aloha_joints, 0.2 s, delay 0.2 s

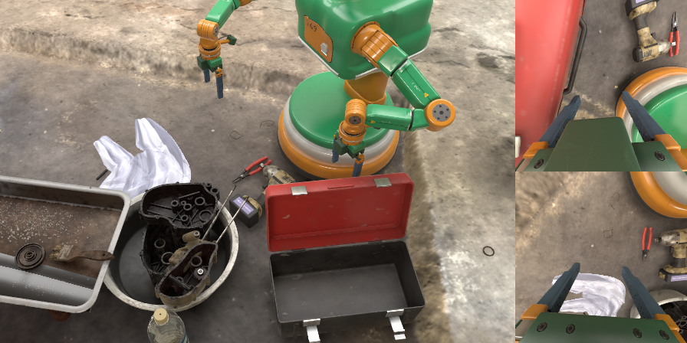R joints 41 56 -52 101 65 -90 36, 345 -252 251, 0 0 -100, 0 100 0, 80. L joints -38 64 16 144 58 -92 41, 196 263 267, 0 0 -100, 0 -100 0, 80. Torso joints 226. Camera 890 945 1459, -31 -53 -79, -85 52 -1
[-0.667, 1.116, 0.273, 2.509, 1.010, -1.610, 0.713, 1.00, 0.721, 0.984, -0.909, 1.761, 1.131, -1.562, 0.627, 1.00, 0.226]

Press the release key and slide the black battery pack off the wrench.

[-0.662, 1.089, 0.250, 2.487, 1.022, -1.546, 0.658, 1.00, 0.722, 0.982, -0.910, 1.758, 1.131, -1.564, 0.626, 1.00, 0.226]
